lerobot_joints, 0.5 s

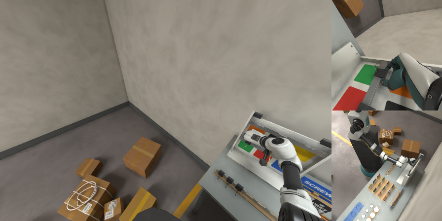R joints 47 16 37 -125 46 63, 722 -250 161, 64 -26 -72, 37 93 0, 15, tips 15 26 124, 15 67 125, 7 45 64, -10 43 56, -22 42 51. Torso joints 439. Base. Camera 72 34 751, 72 35 -60, 43 -90 0
{"j1.pos": 46.7, "j2.pos": 15.7, "j3.pos": 36.9, "j4.pos": -124.9, "j5.pos": 46.1, "j6.pos": 63.3, "grip.pos": 15, "thumb_x.pos": 14.8, "thumb_y.pos": 25.9, "thumb_z.pos": 124.2, "index_x.pos": 15.1, "index_y.pos": 66.9, "index_z.pos": 125.4, "middle_x.pos": 6.8, "middle_y.pos": 44.6, "middle_z.pos": 63.5, "ring_x.pos": -10.1, "ring_y.pos": 43.1, "ring_z.pos": 56.1, "little_x.pos": -21.9, "little_y.pos": 41.6, "little_z.pos": 51.2, "t1.pos": 439.3, "forward.pos": 0.0, "left.pos": 0.0, "turn_left.pos": 0.0}

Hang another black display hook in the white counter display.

{"j1.pos": 46.6, "j2.pos": 15.7, "j3.pos": 37.2, "j4.pos": -125.0, "j5.pos": 46.2, "j6.pos": 63.5, "grip.pos": 22, "thumb_x.pos": 14.7, "thumb_y.pos": 21.4, "thumb_z.pos": 124.3, "index_x.pos": 15.0, "index_y.pos": 71.2, "index_z.pos": 125.5, "middle_x.pos": 6.8, "middle_y.pos": 44.6, "middle_z.pos": 63.6, "ring_x.pos": -10.2, "ring_y.pos": 43.4, "ring_z.pos": 56.0, "little_x.pos": -21.2, "little_y.pos": 40.8, "little_z.pos": 51.8, "t1.pos": 439.3, "forward.pos": 0.0, "left.pos": 0.1, "turn_left.pos": 0.0}
